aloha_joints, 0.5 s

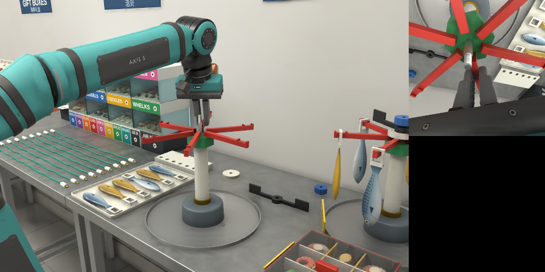R joints -20 -19 101 7 86 -32, 457 175 264, 16 19 -97, -79 61 -1, 9. Base. Camera 40 -677 528, 42 85 -31, 89 -45 -3
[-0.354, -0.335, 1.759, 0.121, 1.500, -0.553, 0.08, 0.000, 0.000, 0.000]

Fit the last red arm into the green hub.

[-0.355, -0.340, 1.782, 0.121, 1.481, -0.555, 0.00, 0.000, 0.000, 0.000]
